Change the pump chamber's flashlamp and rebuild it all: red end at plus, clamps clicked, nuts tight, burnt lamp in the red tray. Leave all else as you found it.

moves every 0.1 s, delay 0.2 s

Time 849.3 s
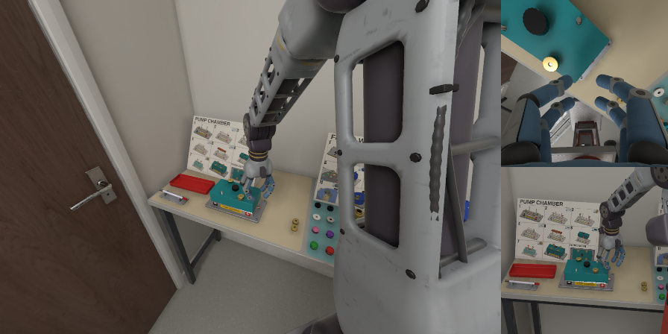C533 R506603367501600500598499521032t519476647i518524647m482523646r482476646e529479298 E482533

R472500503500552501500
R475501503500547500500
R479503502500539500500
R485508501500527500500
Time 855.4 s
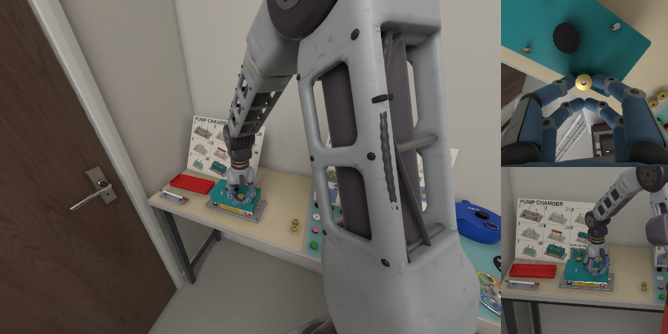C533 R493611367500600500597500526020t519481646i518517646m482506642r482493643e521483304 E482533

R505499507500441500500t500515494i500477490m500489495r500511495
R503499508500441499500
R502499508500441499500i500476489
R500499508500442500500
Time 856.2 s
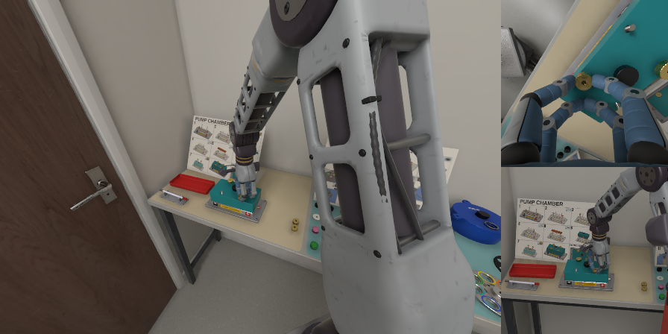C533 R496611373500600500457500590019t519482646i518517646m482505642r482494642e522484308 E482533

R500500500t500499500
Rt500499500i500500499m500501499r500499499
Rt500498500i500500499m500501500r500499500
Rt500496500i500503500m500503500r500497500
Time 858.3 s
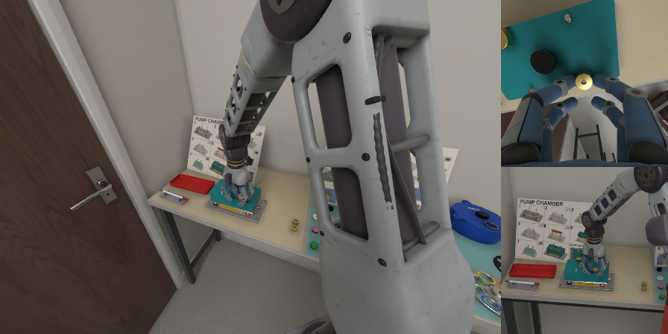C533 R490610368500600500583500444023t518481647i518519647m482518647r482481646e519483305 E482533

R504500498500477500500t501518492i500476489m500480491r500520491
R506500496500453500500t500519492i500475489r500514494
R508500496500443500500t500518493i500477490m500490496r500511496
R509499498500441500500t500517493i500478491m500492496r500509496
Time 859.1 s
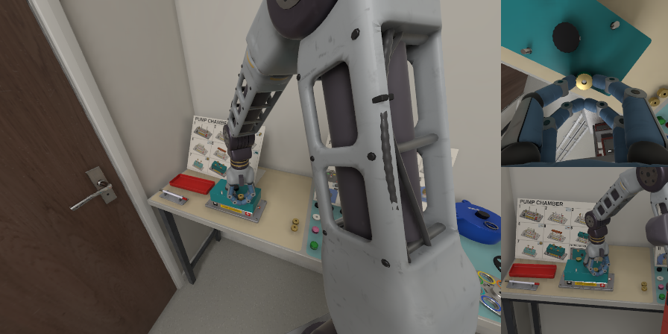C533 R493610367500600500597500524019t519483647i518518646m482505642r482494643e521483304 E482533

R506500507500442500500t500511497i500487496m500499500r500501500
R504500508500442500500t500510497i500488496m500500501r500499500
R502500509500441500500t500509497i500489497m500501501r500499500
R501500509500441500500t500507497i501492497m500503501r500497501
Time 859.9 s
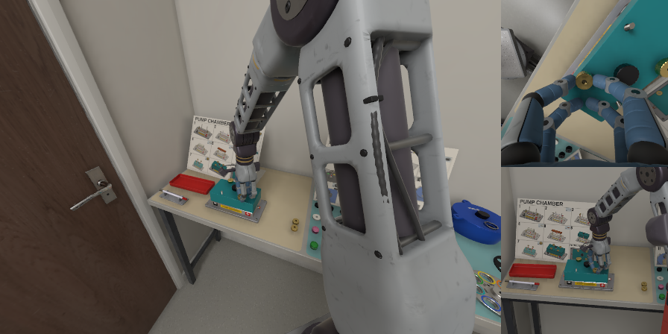C533 R496610373500600500469500595021t519482647i518518647m482509644r482490644e522484307 E482533

Ri500500499r500502499
Rt500499500i500501500m500500499
Rm500501500r500499500
Rt500497500i500503500m500503501r500497501
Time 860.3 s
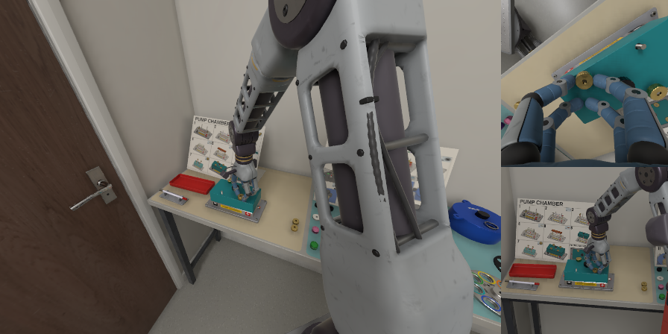C533 R496610374500600500439500579023t519481647i518520647m482508644r482490644e522484308 E482533

Rt500495499i500505499m500509501r500491501
R500500499500507500500t500497499m500511502r500490502
R502500496500529500500i500502500m500510502r500491502
R503500493500550501500i500499500m500507502r500494502
R502500491500559501500
R500501491499560500500
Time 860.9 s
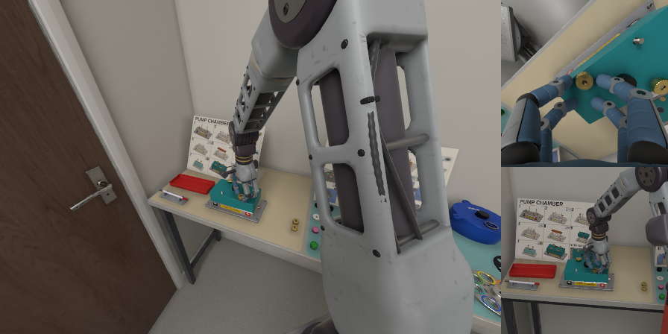C533 R496610373500600500455500589032t519476647i518525646m482518645r482481645e522484307 E482533

R497501491499559500500r500499500
R496500492500559500500m500501500
R495499493500560500500r500499500
R493500494500560500500
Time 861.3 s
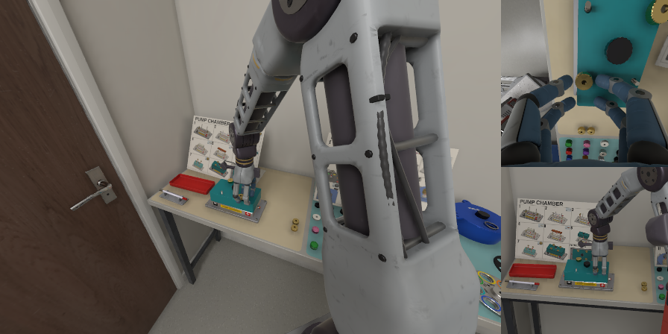C533 R496610369500600500540500591031t519477647i518523646m482522646r482478646e522483305 E482533

R491500496500560500500
R491500498500559500500t500502500i500498500m500498500r500502500
R491500500500559500500t500505500i500495500m500495500r500505500
R492500502500560500500
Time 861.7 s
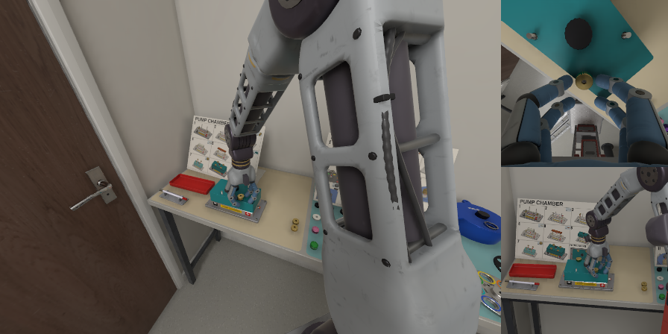C533 R493610367500600500597500525031t519477647i518523646m482523646r482477646e521483304 E482533

R492500504500560500500t500505500i500495500m500495500r500505500
R493500505501552500500t500502499i500498499m500498499r500502499
R497500503501529500500t500508497i500489496m500489496r500510496
R501500500500501500500t500514494i500479491m500481492r500518492
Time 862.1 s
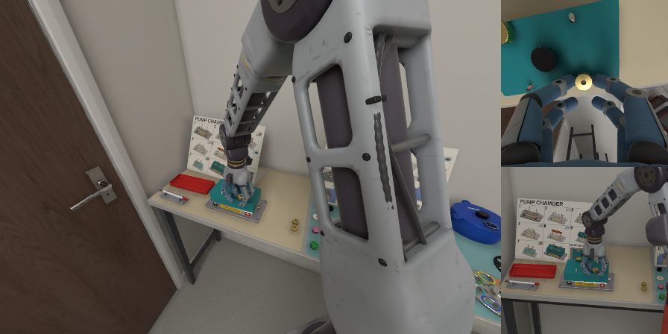C533 R489610368500600499580500441023t519480647i518519647m482518646r482482646e519483305 E482533

R504500497500471500500t500516494i500476490m500480491r500520491
R506500496500450500500t500518493i500476489m500486493r500515493
R508500496500442500500i500476490m500489495r500512495
R509500498500442500500
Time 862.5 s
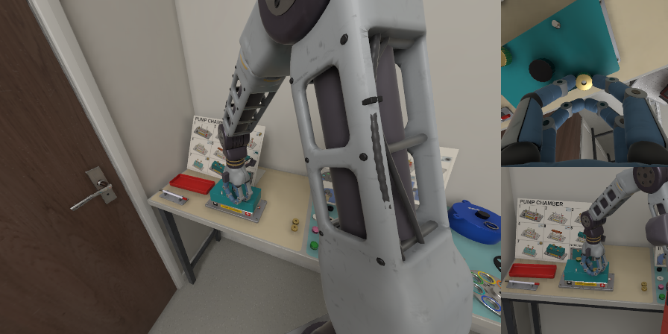C533 R489610368500600500570500429020t519482646i518518646m482506642r482493642e519483305 E482533

R509500500500442500500
R509500501500441499500
R508500503500441499500t499516493i500478490m500490495r500510495
R507500505500441500500t499516494i500478491m500490496r500509496
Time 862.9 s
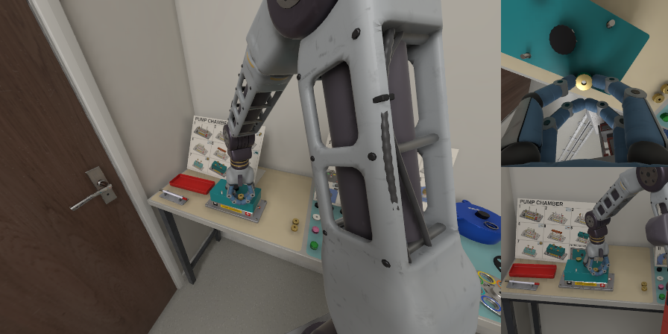C533 R493610367500600500599500517019t519482646i518517646m482506642r482495642e521482304 E482533

R506500507500441500500t499515494i500479491m500491496
R505500508500441499500r500508496
R503500508500442499500t500514495i500480492m500492496r500507497
R501500508500442500500m500493497
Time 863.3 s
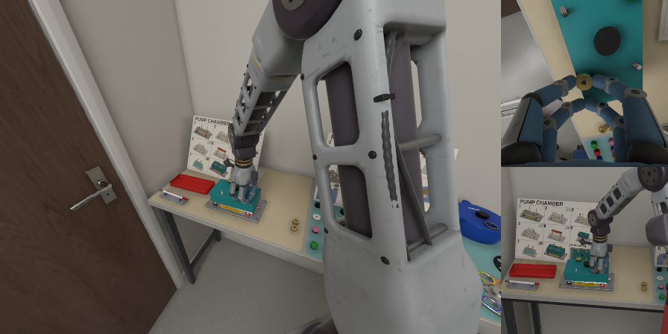C533 R496610369500600500559500581019t519482646i518518646m482506642r482494642e522483305 E482533

R498500508500441500500t500513495i500481493
R497500507500448499500t500509497i500487496m500495498r500504498
R498500505500468499500t500502499i500497499m500499499r500501499
R500500502500487500500t500499500i500500499m500501500r500499500
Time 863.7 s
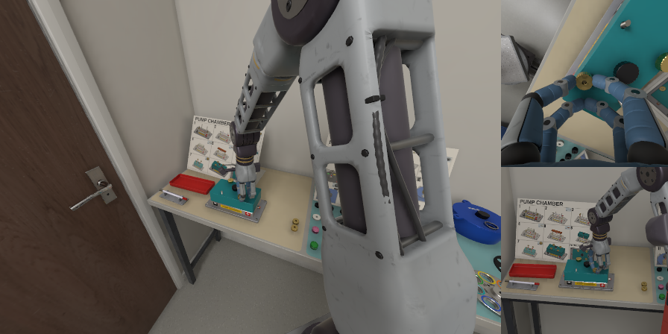C533 R496610372499600500476500597019t519483646i518518646m482506642r482494642e522484307 E482533

R500500500500496500500
R500500500t500499500i500500499m500501500r500499500
Rt500499500i500500499m500501500
Rt500496500i500503500m500503500r500497500
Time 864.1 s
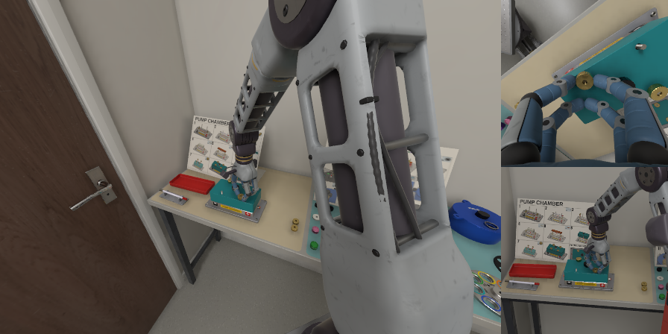C533 R496610374500600500439500579023t519481646i518520646m482507643r482493643e522484308 E482533

Rt500496500i500504500m500504500r500496500
R501500498500514500500
R502500495500537500500t499500500i500501500m500509502r500491502
R502500492500553500500i500499501m500510503r500490503
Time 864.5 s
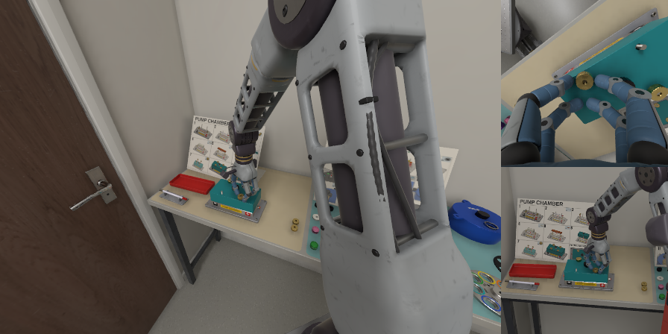C533 R496610374500600500439500579029t519478647i518522646m482510643r482490643e522484308 E482533

R501500491500559501500m500509503r500491503
R500500491500560501500m500506502r500494502
R498500492500560500500
R495500492500560500500
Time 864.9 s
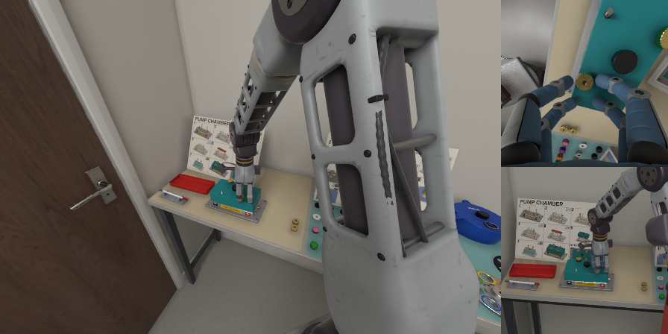C533 R496610370500600500515500599030t518478647i518523647m482520646r482480646e522483306 E482533

R494500493500560500500
R493500495500559500500
R491500497500559500500
R491500499500560500500t501503500i500496499m500497500r500503500
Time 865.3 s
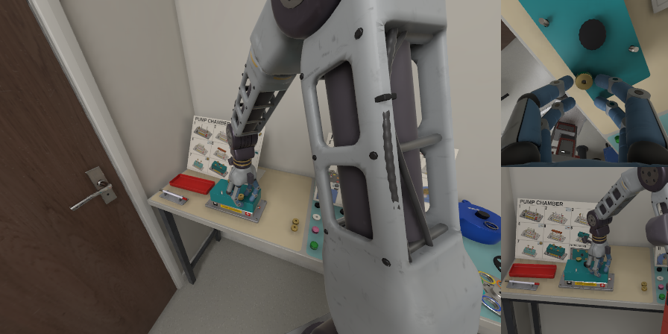C533 R494610367500600500587500550029t518478647i518523647m482522646r482478646e522482304 E482533

R491500501500560501500t501505500i500494499m500496500r500504500
R492500502500559501500t500505500i500495500m500495500
R492500504500560500500t500504500i500496500m500496500r500504500
R494501504500546500500t500504498i500495498m500495498r500504498
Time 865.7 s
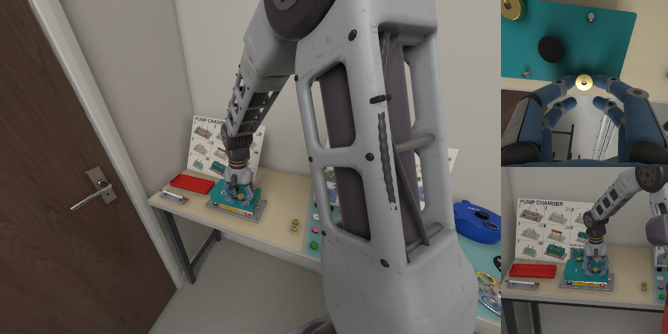C533 R490610367500600500593500464023t519481647i518519646m482520646r482480646e520483304 E482533

R498501502500521500500t500511496i500486494m500487495r500513495
R502500499500491500500t500516493i500477490m500480491r500520491
R505500497500463500500t500514494i500480492m500486494r500515494
R507499496500447500500t500509497i500488496m500500501r500500501
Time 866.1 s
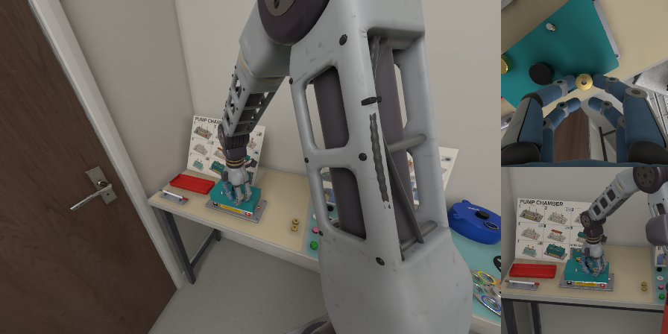C533 R489610368500600500565500424020t518482646i518518646m482510643r482489643e519484305 E482533

R508499497500442500500t500508497i500490496m500502501r500498501
R509500499500442499500t500509497i500487495m500499500r500501500
R509500500500441499500t500511496i500484494m500496498r500504498
R509499502500441500500t500513495i500482493m500493497r500507497
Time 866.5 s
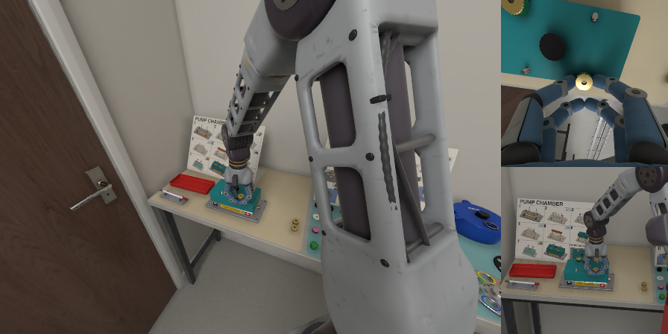C533 R492610367500600500600500491020t518482646i518518646m482507643r482492643e520483304 E482533

R508499505500441500500t500514494i500479491m500492496r500508496
R507500506500441500500t500516493i500477490m500490495r500510495
R505500507500442500500i500478490m500491495r500509495
R504499508500442500500r500508496
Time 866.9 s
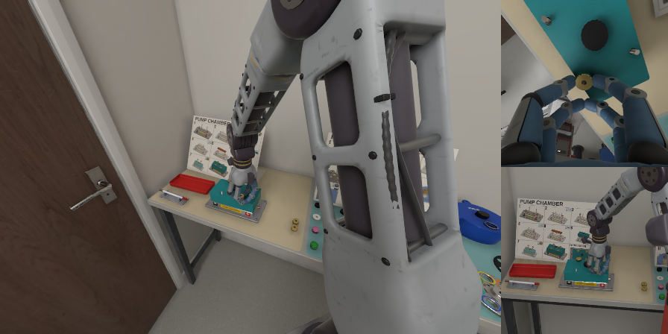C533 R495610368500600500570500571019t518482646i518518646m482506642r482494642e522483304 E482533

R502499509500441500500r500509496
R499500509500441500500
R498500508500441500500
R497499506501453500500t500508497i500488496m500495498r500505498
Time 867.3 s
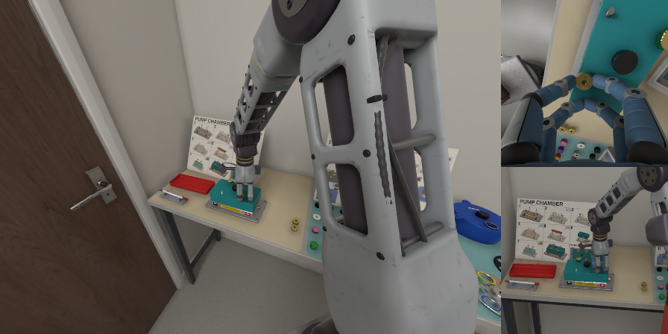C533 R496610372500600500490500600019t519483646i518518646m482505642r482494642e522483306 E482533

R498499503501475500500t500499500i500499500m500499500r500501500
R499500501500491500500i500501500m500501500r500499500
R500500500t500499500
Rm500501500r500499500
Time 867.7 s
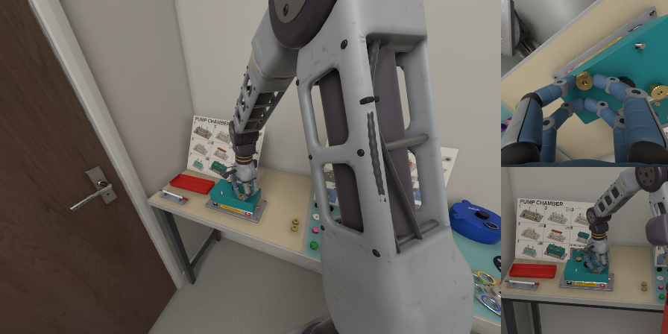C533 R496610374500600500439500580022t519481646i518519646m482506642r482493642e522484308 E482533

Rt500499500i500500499m500501500r500499500
Rt500496500i500503500m500503500r500497500
Rt500497500i500503500
R501500498500515500500
R503500495500540500500i500501500m500508502r500492502
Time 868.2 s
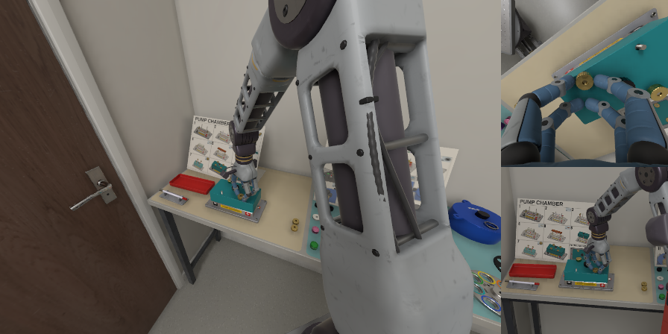C533 R496610374500600500439500579027t519478646i518521646m482509642r482491642e522484308 E482533

R503500492500555500500m500510503r500490503
R501500491500559500500m500510503r500490503
R499500491500559500500m500507502r500494502
R497500491500559500500r500496501
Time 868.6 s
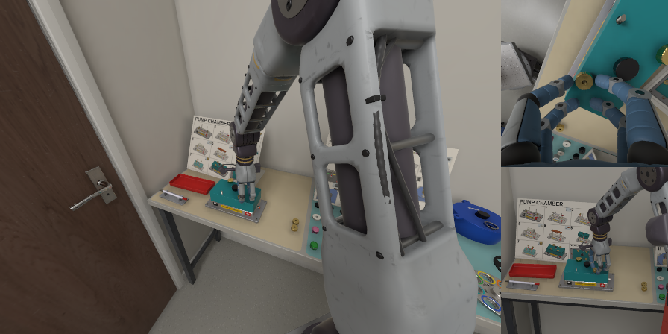C533 R497610371500600500495500600030t519478646i518523646m482517644r482483644e522484307 E482533

R495500492500560500500r500498501
R494500494500560500500m500502501
R493500496500560501500
R491500497500560501500r500499500
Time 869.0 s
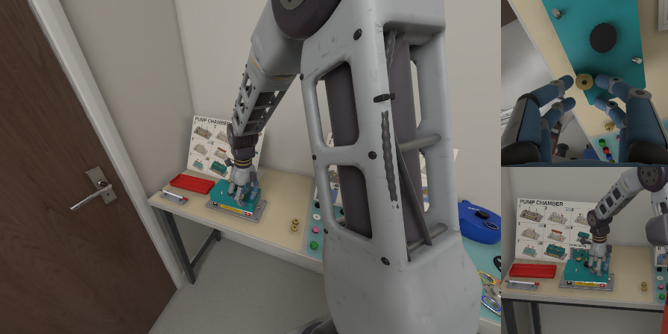C533 R495610368500600500575500567030t519478646i518523646m482522646r482478646e522483304 E482533

R491500499500559500500t500503500i500497500m500497500r500503500
R491500501500559500500t500504500i500496500m500495500r500504500
R492500502500560500500t500504500i500496500m500495500
R492500504500560500500t500504500i500496500m500495500r500504500
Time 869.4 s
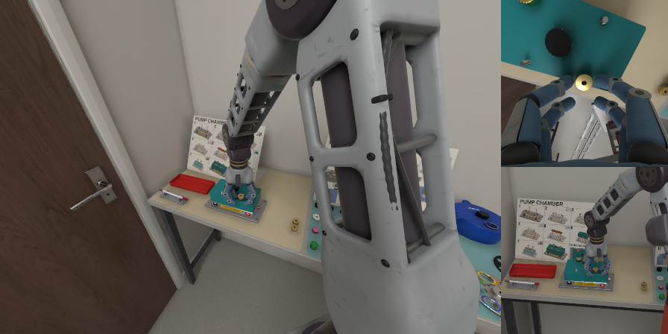C533 R491610367500600500599500484027t519479646i518522646m482522647r482478646e521483304 E482533

R495500504500544500500t500502499i500498499m500498499r500502499
R498500502t500508497i500489496m500489496r500510496
R502500499500488500500t500514494i500480492m500482492r500518492
R505500496500461500500t500517493i500477490m500480490r500520491
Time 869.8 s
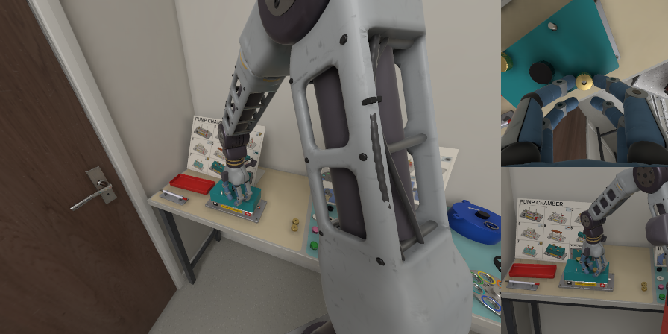C533 R489610368500600500563500423022t519481647i518519646m482516646r482483646e519484305 E482533

R507499495500446500500t500517493i500476490m500486493r500515494
R508499497500441500500t500516494i500479492m500491497r500509497
R509500499500441500500t500517493i500477490m500489495r500511496
R509500500500441500500
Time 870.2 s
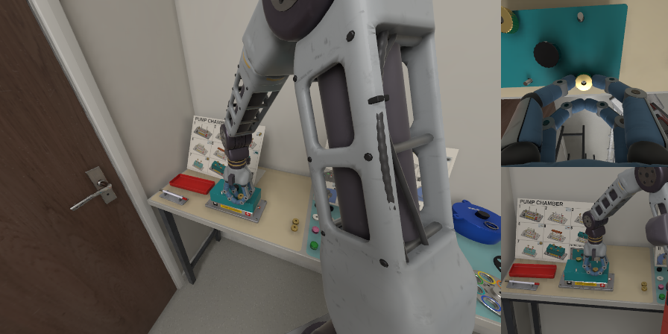C533 R491610367500600500596500471019t519482646i518517646m482505641r482494641e520483304 E482533

R509499502500441500500
R508499504500442499500
R507500506500442499500
R505500507500441500500
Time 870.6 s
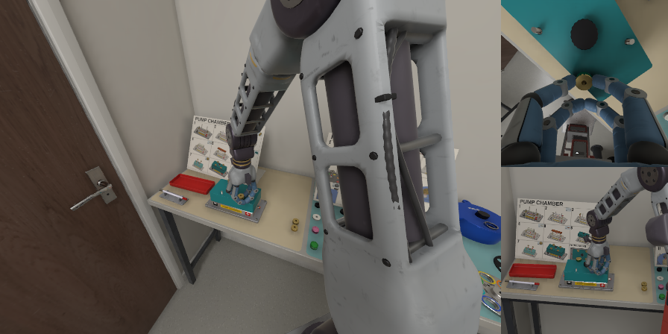C533 R495610368500600500583500556019t519482646i518517646m482505642r482494642e522482304 E482533

R504500508500441500500
R502500509500441500500
R500499509500441500500t499516494i500478490m500490495r500510495
R498500508500442500500t499515494i500479491r500509495
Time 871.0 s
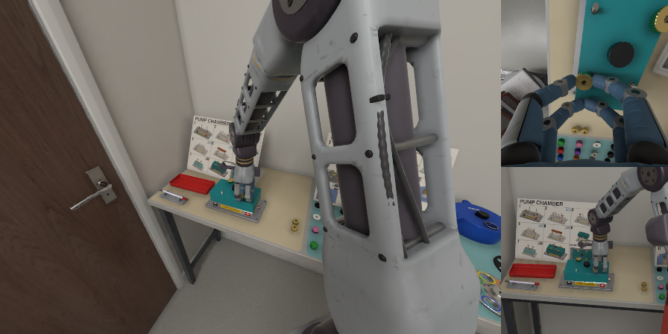C533 R496610371500600500510500599019t519482646i518517646m482505642r482494642e522483306 E482533

R498500506500456500500t500507498i500489497m500495498r500504498
R499500503500477500500t501500500i500499500m500499500r500500501
R500500501500492500500t500499500i500500499m500501500r500499500
Ri500500499
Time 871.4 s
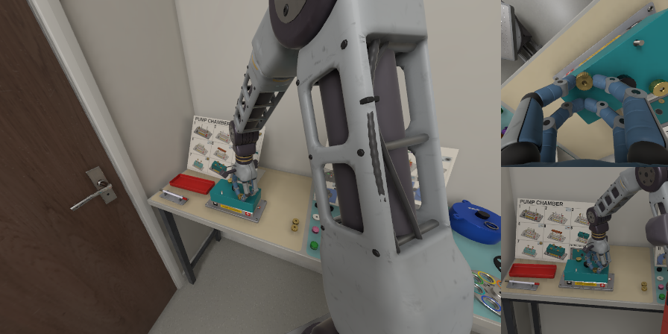C533 R496610374500600500445500583020t519483646i518518646m482506642r482494642e522484308 E482533

Rt500499499m500501499r500500499
Rt500498500i500501500m500501500r500499500
Rt500496500i500503500m500503500r500497500
R500500500500501500500t500497500i500503500m500503500
R501500497500519500500t500499500m500503500r500497500
R502500494500543500500i500501500m500509502r500491502
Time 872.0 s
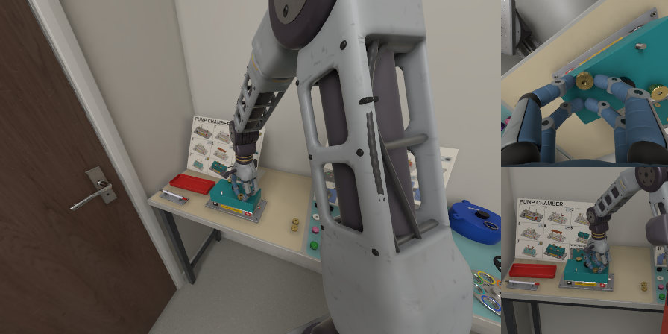C533 R496610374500600500439500579026t519479646i518521646m482508642r482492642e522484308 E482533

R502499492500556500500m500510503r500490503
R501499491500559500500t499500501m500506504r500494504
R499500491500560500500t499503501i500497501m500500503r500500503
R496501492500560500500t499504500i500496500m500498501r500502501
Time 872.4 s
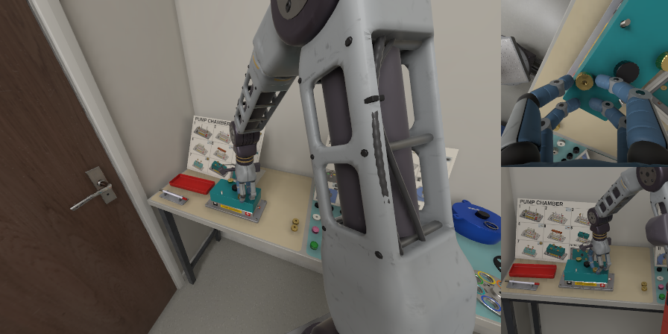C533 R496610372500600500488500599029t519478646i518523646m482516644r482484644e522484307 E482533

R495500493500560500500t500506500i500496500r500503500
R494500494500558500500t500504500i500495500m500499500
R496500496500539500500t500504498i500495498m500495498r500505498
R498500499500513500500t500510495i500487495m500485494r500514494
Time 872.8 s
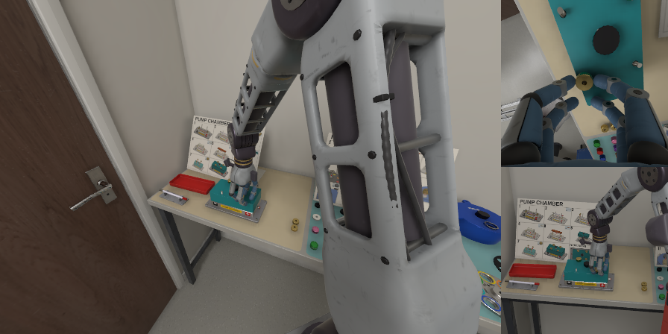C533 R495610368500600500570500572024t518481647i518520646m482517647r482483647e522483304 E482533

R502500502500482500500t500515493i500480491m500479491r500520491
R505499505500456500500t500517493i500479491m500482492r500518492
R506499507500443500500i500478491
R505499508500441500500i500479491r500512494
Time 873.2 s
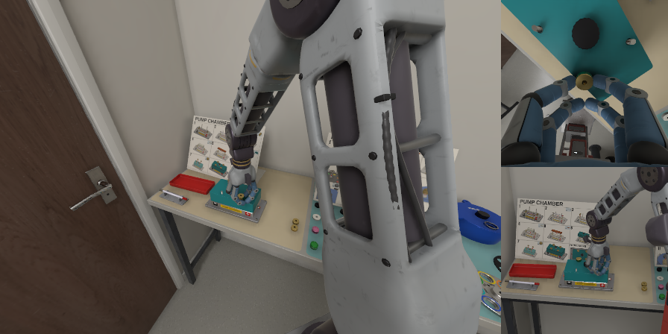C533 R494610367500600500584500554020t518482646i518518646m482506642r482494642e522483304 E482533

R503499509500441500500t500514494i500480492m500489495r500511495
R501499509500440500500i500481492m500490495r500510495
R498499509500440500500
R497500508500442500500t500513495i500482493m500491496r500509496
